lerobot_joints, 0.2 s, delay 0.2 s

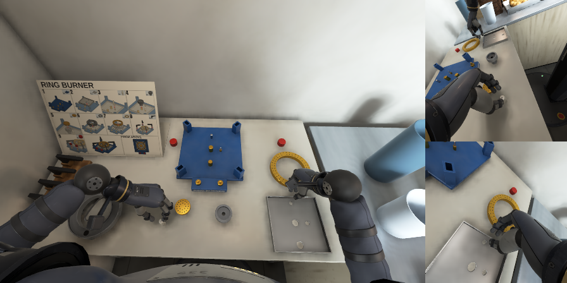R joints -11 21 -3 127 17 -88 11, 376 -250 57, -21 -1 -98, 98 7 -21, 12, tips 15 33 124, 24 60 126, 6 60 125, -10 40 66, -21 39 60. L joints -19 51 -10 130 75 -70 -35, 247 188 78, -25 -8 -96, -32 95 1, 20, tips 15 -30 124, 23 -64 125, 6 -65 125, -10 -40 66, -22 -39 60. Torso joints 792. Base. Head 6 54. Camera 122 7 673, 58 6 -81, 10 -100 0
{"right_j1.pos": -10.7, "right_j2.pos": 21.4, "right_j3.pos": -3.1, "right_j4.pos": 127.1, "right_j5.pos": 17.0, "right_j6.pos": -88.5, "right_j7.pos": 11.4, "right_grip.pos": 13, "right_thumb_x.pos": 15.1, "right_thumb_y.pos": 33.2, "right_thumb_z.pos": 124.3, "right_index_x.pos": 23.8, "right_index_y.pos": 60.4, "right_index_z.pos": 125.7, "right_middle_x.pos": 5.9, "right_middle_y.pos": 60.5, "right_middle_z.pos": 125.4, "right_ring_x.pos": -10.1, "right_ring_y.pos": 40.4, "right_ring_z.pos": 66.1, "right_little_x.pos": -21.5, "right_little_y.pos": 39.1, "right_little_z.pos": 59.7, "left_j1.pos": -19.4, "left_j2.pos": 51.2, "left_j3.pos": -10.4, "left_j4.pos": 130.4, "left_j5.pos": 74.9, "left_j6.pos": -70.0, "left_j7.pos": -35.3, "left_grip.pos": 21, "left_thumb_x.pos": 14.6, "left_thumb_y.pos": -29.5, "left_thumb_z.pos": 124.2, "left_index_x.pos": 23.3, "left_index_y.pos": -64.4, "left_index_z.pos": 125.1, "left_middle_x.pos": 5.8, "left_middle_y.pos": -64.6, "left_middle_z.pos": 125.4, "left_ring_x.pos": -10.1, "left_ring_y.pos": -40.4, "left_ring_z.pos": 65.8, "left_little_x.pos": -21.6, "left_little_y.pos": -39.0, "left_little_z.pos": 59.5, "t1.pos": 791.6, "forward.pos": 0.0, "left.pos": 0.0, "turn_left.pos": 0.0, "pan.pos": 5.7, "tilt.pos": 54.4}

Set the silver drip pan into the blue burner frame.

{"right_j1.pos": -13.1, "right_j2.pos": 20.7, "right_j3.pos": -4.0, "right_j4.pos": 122.5, "right_j5.pos": 15.3, "right_j6.pos": -81.3, "right_j7.pos": 10.3, "right_grip.pos": 13, "right_thumb_x.pos": 15.1, "right_thumb_y.pos": 32.9, "right_thumb_z.pos": 124.4, "right_index_x.pos": 23.8, "right_index_y.pos": 60.9, "right_index_z.pos": 125.6, "right_middle_x.pos": 6.4, "right_middle_y.pos": 60.8, "right_middle_z.pos": 125.5, "right_ring_x.pos": -10.5, "right_ring_y.pos": 40.5, "right_ring_z.pos": 66.3, "right_little_x.pos": -20.9, "right_little_y.pos": 39.0, "right_little_z.pos": 58.9, "left_j1.pos": -19.4, "left_j2.pos": 51.2, "left_j3.pos": -10.4, "left_j4.pos": 130.4, "left_j5.pos": 74.9, "left_j6.pos": -70.0, "left_j7.pos": -35.4, "left_grip.pos": 21, "left_thumb_x.pos": 14.6, "left_thumb_y.pos": -29.3, "left_thumb_z.pos": 124.2, "left_index_x.pos": 23.3, "left_index_y.pos": -64.6, "left_index_z.pos": 125.1, "left_middle_x.pos": 5.8, "left_middle_y.pos": -64.8, "left_middle_z.pos": 125.5, "left_ring_x.pos": -10.1, "left_ring_y.pos": -40.4, "left_ring_z.pos": 65.8, "left_little_x.pos": -21.0, "left_little_y.pos": -39.0, "left_little_z.pos": 58.9, "t1.pos": 791.6, "forward.pos": 0.0, "left.pos": 0.0, "turn_left.pos": 0.0, "pan.pos": 5.6, "tilt.pos": 54.4}
